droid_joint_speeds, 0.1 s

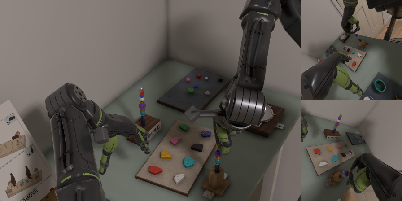R joints 128 13 -114 132 101 -92 163, 320 -101 128, 0 0 -100, 57 -82 0, 3, tips 18 32 106, 19 55 108, 6 45 65, -10 42 57, -21 41 52. L joints 85 24 -73 71 116 -89 -66, 495 55 137, -2 0 -100, 42 91 -1, 96, tips 15 12 123, 21 -106 124, 4 -106 125, -13 -107 122, -28 -104 102. Torso joints 333. Base. Camera 65 609 789, 44 -69 -57, -86 -52 -3

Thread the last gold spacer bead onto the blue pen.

[-0.03, -0.02, -0.03, 0.03, -0.03, 0.02, 0.05, 1.00, 0.000, 0.000, 0.000, 0.000, 0.000, 0.000, 0.000, 0.000, 0.000, 0.000, 0.000, 0.000, 0.000, 0.000, 0.000, 0.00, 0.00, 0.00, 0.00, 0.00, 0.00, 0.00, 0.00, 0.000, 0.000, 0.000, 0.000, 0.000, 0.000, 0.000, 0.000, 0.000, 0.000, 0.000, 0.000, 0.000, 0.000, 0.000, 0.000, 0.000, 0.000, 0.00]
